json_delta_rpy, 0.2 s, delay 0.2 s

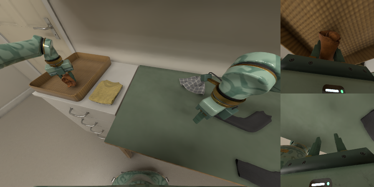R 356 -239 913, -1 1 -100, 43 -90 -1, 42. L 630 438 855, -1 -1 -100, 51 -86 1, 34. Base. Head 0 50. Camera 194 0 1253, 64 0 -77, 0 -100 0

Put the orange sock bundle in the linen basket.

{"left": {"position": {"x": -0.4, "y": 0.1, "z": -1.3}}}
